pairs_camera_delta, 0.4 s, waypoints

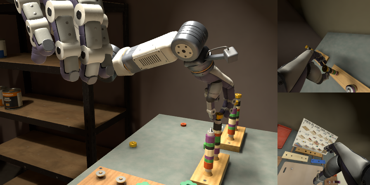R -73 -34 257, 0 97 25, 69 18 -70, 96, tips 15 -12 123, 21 106 124, 4 106 125, -13 107 122, -28 104 102. L 214 57 701, 1 97 24, -81 15 -56, 29, tips 15 -25 124, 24 -69 125, 6 -69 125, -10 -41 66, -22 -40 59. Camera 387, 0 -97 -25

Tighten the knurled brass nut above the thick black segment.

R: position x=+0 y=+0 z=+0 | L: position x=-1 y=+0 z=-2 rotation rx=+0.5 ry=-18.6 rz=-4.3 grip=-10 thumb thumb_x=+0 thumb_y=-4 thumb_z=+1 index index_x=-1 index_y=+5 index_z=+0 middle middle_x=+0 middle_y=+7 middle_z=+0 ring ring_x=+0 ring_y=+0 ring_z=-1 little little_x=+1 little_y=+1 little_z=+1
